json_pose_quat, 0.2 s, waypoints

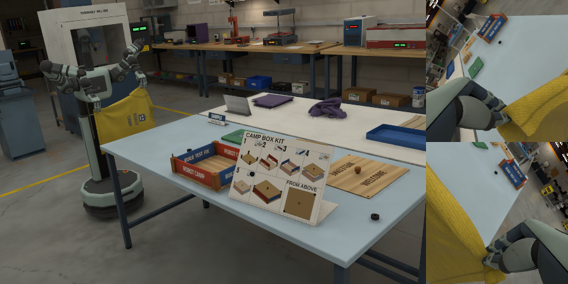R 510 -185 1006, 0 -1 -100, 100 0 0, 0, tips 12 31 106, 19 42 105, 3 41 105, -11 38 102. L 511 166 1089, -1 0 -100, -100 1 1, 0, tips 12 -32 106, 17 -43 106, 4 -43 106, -10 -38 103. Base. Camera 2955 -1188 1613, -73 59 -34, 65 75 -10
{"right": {"position": [0.510, -0.185, 1.006], "rotation": [0.002, 0.708, 0.706, -0.002], "gripper": 0.000, "thumb": [0.012, 0.031, 0.106], "index": [0.019, 0.042, 0.105], "middle": [0.003, 0.041, 0.105], "ring": [-0.011, 0.038, 0.102]}, "left": {"position": [0.511, 0.166, 1.089], "rotation": [0.002, 0.705, -0.709, -0.003], "gripper": 0.000, "thumb": [0.012, -0.032, 0.106], "index": [0.017, -0.043, 0.106], "middle": [0.004, -0.043, 0.106], "ring": [-0.010, -0.038, 0.103]}, "base": [0.000, 0.000, 0.000]}

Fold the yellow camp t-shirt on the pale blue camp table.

{"right": {"position": [0.510, -0.186, 1.006], "rotation": [-0.001, 0.713, 0.701, 0.000], "thumb": [0.016, 0.058, 0.094], "index": [0.017, 0.028, 0.099], "middle": [0.004, 0.035, 0.102], "ring": [-0.010, 0.039, 0.102]}, "left": {"position": [0.511, 0.166, 1.090], "rotation": [0.001, 0.699, -0.715, -0.002], "thumb": [0.015, -0.058, 0.094], "index": [0.016, -0.028, 0.100], "middle": [0.004, -0.036, 0.102], "ring": [-0.010, -0.039, 0.102]}, "base": [0.023, 0.000, 0.000]}
